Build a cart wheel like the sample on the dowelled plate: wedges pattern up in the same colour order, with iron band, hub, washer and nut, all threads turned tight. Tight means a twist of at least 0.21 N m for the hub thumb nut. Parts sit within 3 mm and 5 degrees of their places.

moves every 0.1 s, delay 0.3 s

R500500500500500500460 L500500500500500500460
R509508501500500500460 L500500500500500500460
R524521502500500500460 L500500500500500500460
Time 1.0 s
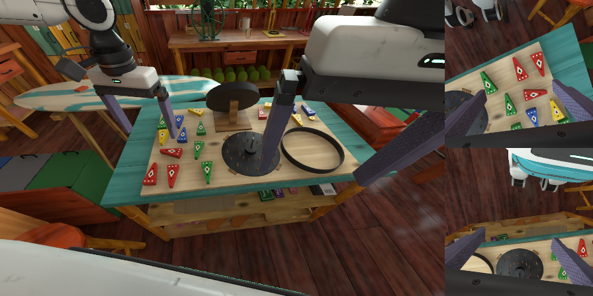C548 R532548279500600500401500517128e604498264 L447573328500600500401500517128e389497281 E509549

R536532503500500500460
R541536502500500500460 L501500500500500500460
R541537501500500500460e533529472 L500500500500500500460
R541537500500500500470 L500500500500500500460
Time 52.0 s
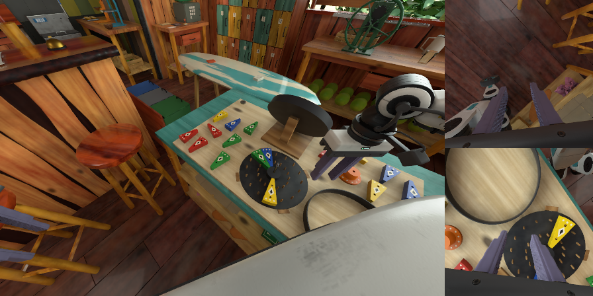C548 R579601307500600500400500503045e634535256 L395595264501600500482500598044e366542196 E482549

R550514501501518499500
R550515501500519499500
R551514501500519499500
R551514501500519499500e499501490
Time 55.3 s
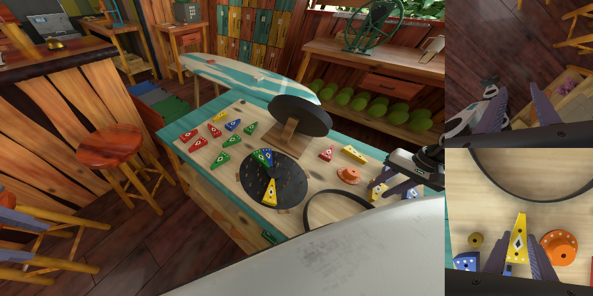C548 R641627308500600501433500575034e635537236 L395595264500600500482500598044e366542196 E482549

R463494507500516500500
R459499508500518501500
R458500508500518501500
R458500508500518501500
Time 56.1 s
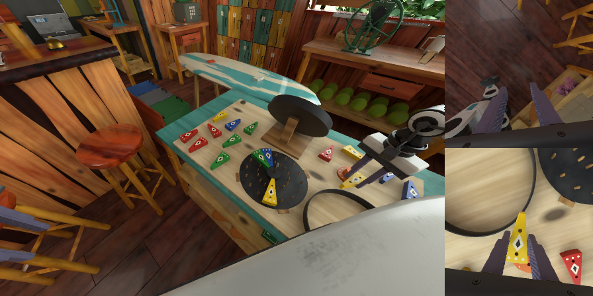C548 R613618313500600500469500595034e635536242 L395595264500600500482500598044e366542196 E482549

R459500507500519501500
R459500507500519500500
R458500507500518500500
R459500508500518501500
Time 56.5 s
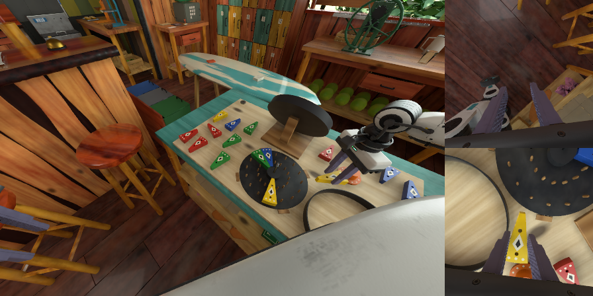C548 R595618317500600500496500600034e634537253 L395595264500600500482500598044e366542196 E482549

R461501507501517501500
R470508505501513501500
R480514504500509500500
R491511502500505500500
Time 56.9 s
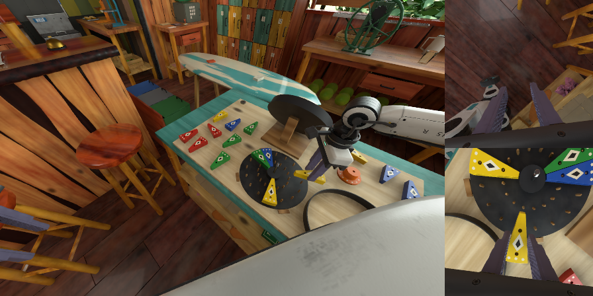C548 R577618320500600500524500597034e631536268 L395595264500600500482500598044e366542196 E482549

hold
hold
R500499500
hold
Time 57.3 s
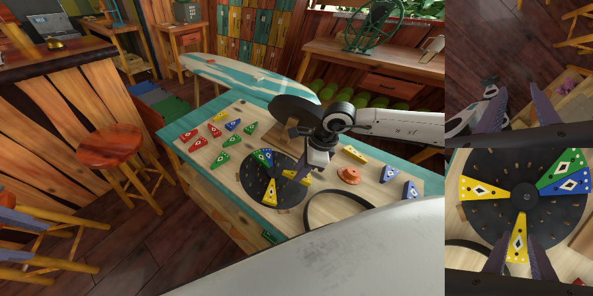C548 R569622321500600500534500594034e627536277 L395595264500600500482500598044e366542196 E482549

hold
R500500501
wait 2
R500499500
hold
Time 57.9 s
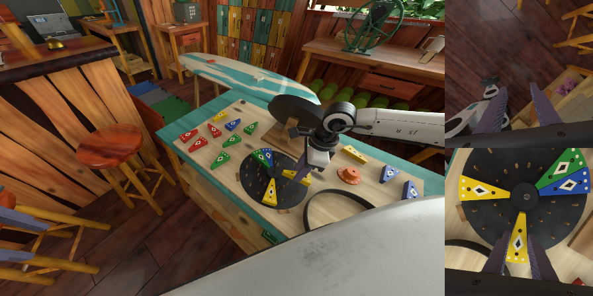C548 R569622322500600500534500594034e627536277 L395595264500600500482500598044e366542196 E482549

hold
R500503500
R500507500
R500510500
R501511500
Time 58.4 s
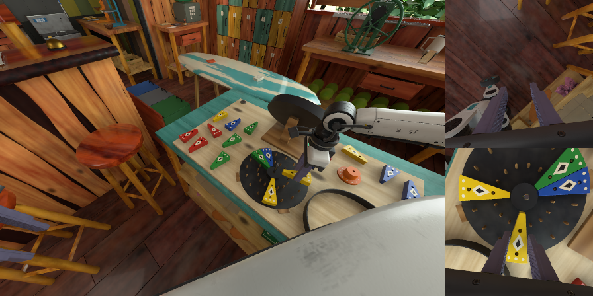C548 R569622322500600500534500594034e627536277 L395595264500600500482500598044e366542196 E482549

R501512500
R500512500500500500511
R500508500
hold
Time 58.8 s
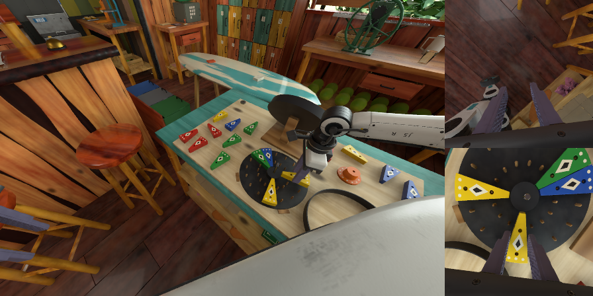C548 R569626322500600500534500594034e627536278 L395595264500600500482500598044e366542196 E482549

hold
R500497500
R500487500500501500500
R504476501
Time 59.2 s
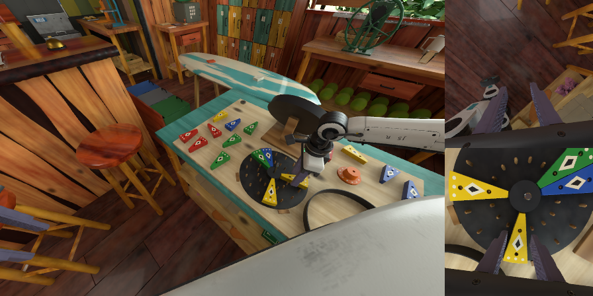C548 R569629322500600500534500594045e626537279 L395595264500600500482500598044e366542196 E482549

R518476508500505500500
R534482514500510500500
R545491518500513500500
R549497519499514500500
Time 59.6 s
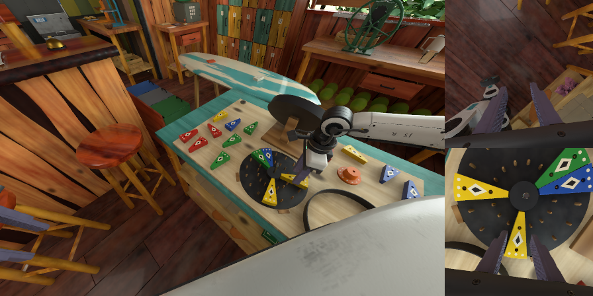C548 R570624322500600500535500594045e627536277 L395595264500600500482500598044e366542196 E482549

R550500520500514500500
R550501520500514500500
R551500520500515500500
R550500521500515499500
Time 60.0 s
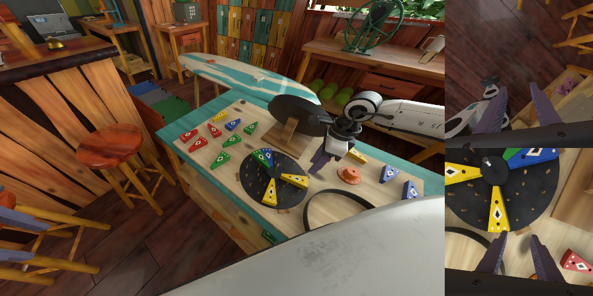C548 R588619329500600500552500586045e630535269 L395595264500600500482500598044e366542196 E482549

R550500521501514499500
R550500520501514499500
R550500520500514499500
R549500520500514499500
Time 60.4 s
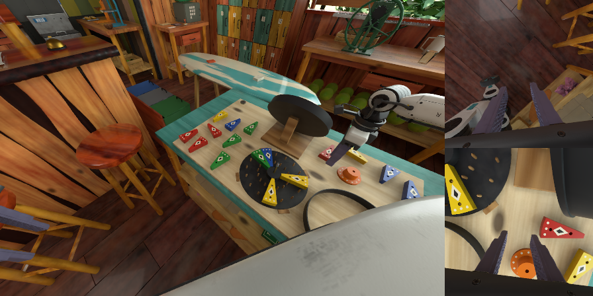C548 R610619338499600499569501572045e631535268 L395595264500600500482500598044e366542196 E482549

R550500521501514499500
R548501520501514499500e486499528 Le499500500
R538506516500511499500
R526509512501507498500
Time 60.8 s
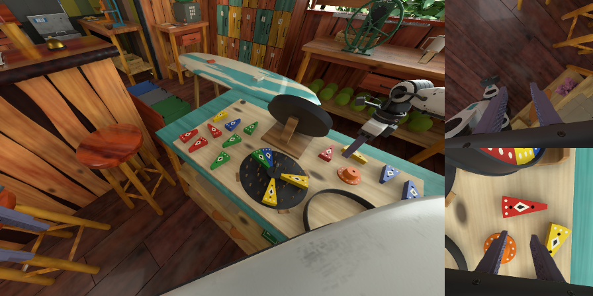C548 R632619346499600499583501556045e629536273 L395595264500600500482500598044e366542196 E482549

R513509505
R505503502501501499500
hold
hold
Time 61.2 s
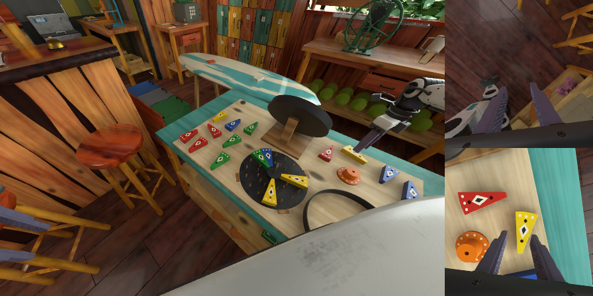C548 R649621353499600500591501541045e623537285 L395596264500600500482500598044e366542196 E482549

hold
hold
hold
R499501500499500500500
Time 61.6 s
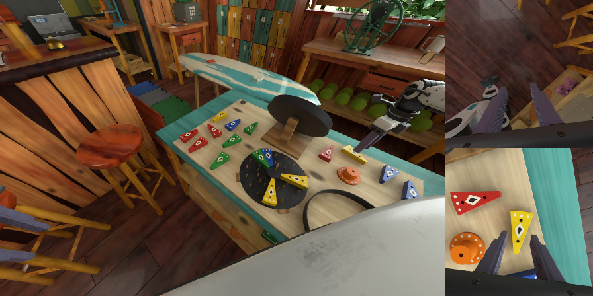C548 R650622354500600501592500540045e622537285 L395596264500600500482500598044e366542196 E482549

hold
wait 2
R501509500
R501518499
R501520499
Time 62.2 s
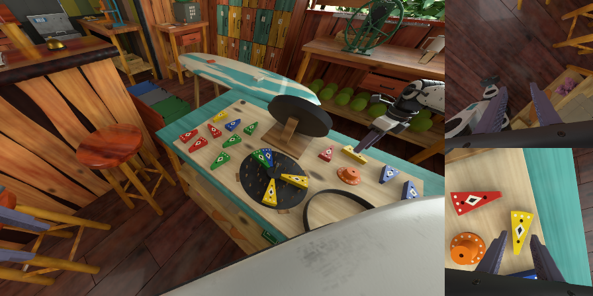C548 R650622353500600500592500540045e622538286 L395595264500600500482500598044e366542196 E482549

R500516500
R500509500
R500503500
hold
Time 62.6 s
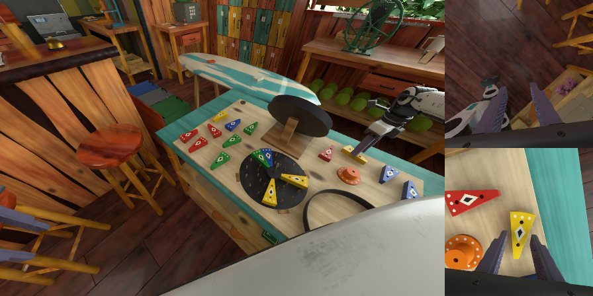C548 R650628353500600500592500540045e621540287 L395595264500600500482500598044e366542196 E482549

R500500500500500500460
R500500500500500500460
R500500500500500500460
hold
R500500500500500500465
hold
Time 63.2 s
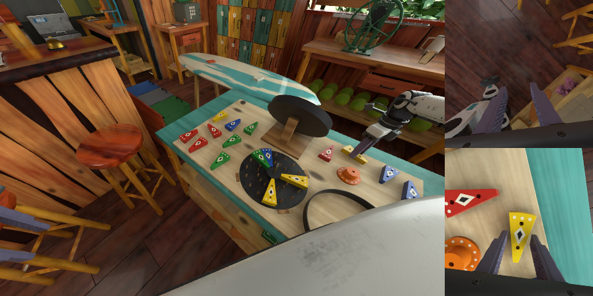C548 R650631353500600500592500540045e620541288 L395595264500600500482500598044e366542196 E482549

R500498500
R500488500
R500477499
R501472492
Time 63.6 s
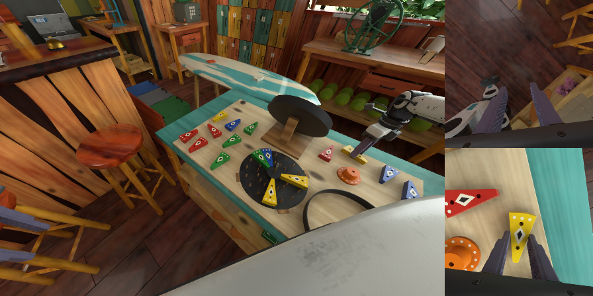C548 R650631353500600500592500540034e620541288 L395595264500600500482500598044e366542196 E482549

R499472484500499500500
R486478478500497501500
R470485475500494501500
R458487481500491500500
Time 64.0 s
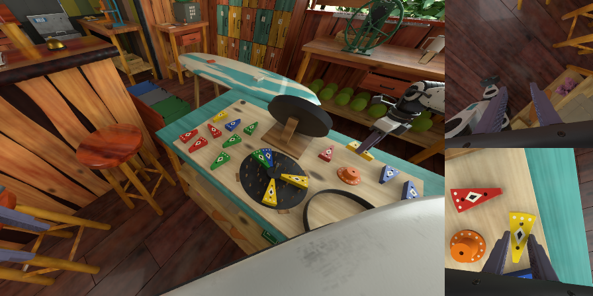C548 R650621351500600500591500540034e623537284 L395596264500600500482500598044e366542196 E482549

R451486490499490501500
R448485495499490501500
R447486496499490501500
R447486496499490501500
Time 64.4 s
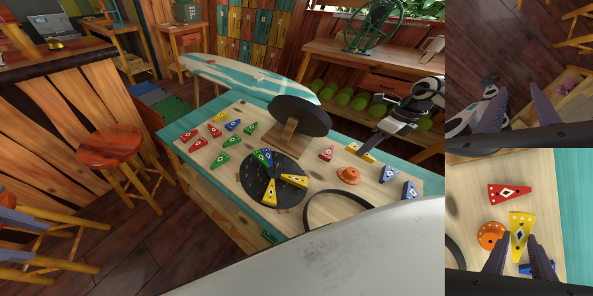C548 R636614343501600501587499550034e631535268 L395595264500600500482500598044e366542196 E482549

R447485496499490501500
R448485496500490501500
R448486497500490501500
R448487496499490500500
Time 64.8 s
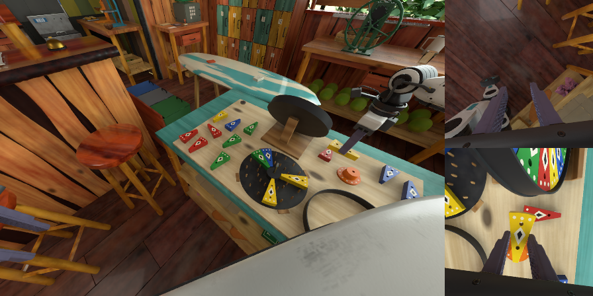C548 R614607341500600500578499562034e631535267 L395595264500600500482500598044e366542196 E482549

R448488496499490500500
R448489496500490501500
R447491496500490501500e487493525 Le499500500
R447494496500490501500
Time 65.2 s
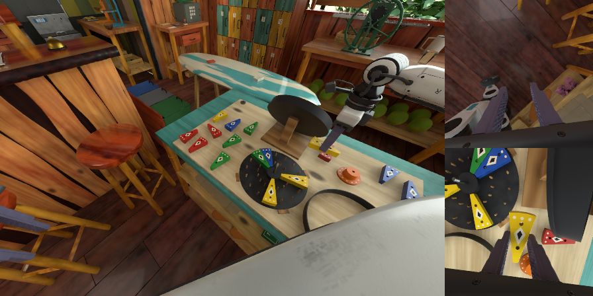C548 R591601339501600500568499573034e629534273 L395595264500600500482500598044e366542196 E482549

R447495497500489500500
R447499495499489500500
R447500496500490501500
R447501496500490501500e472494530
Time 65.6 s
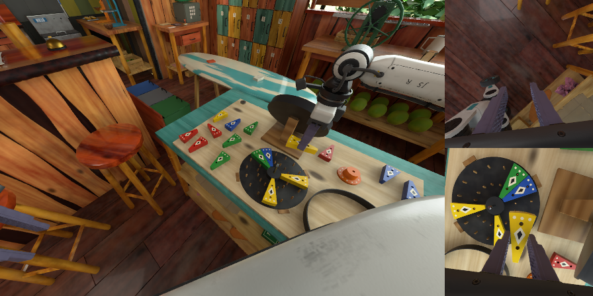C548 R568597338500600501556499583033e623532284 L395595264500600500482500598044e366542196 E482549

R447503496500490501500e468493530
R455515497500492501500e471500525
R467531498500493501500e476508519
R482542499e486513511
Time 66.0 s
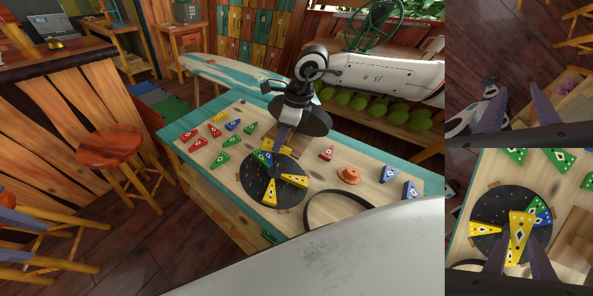C548 R544597336500600500542500591033e612530298 L395595264500600500482500598044e366542196 E482549

R494547500
R500540500
R501529500
R501515500
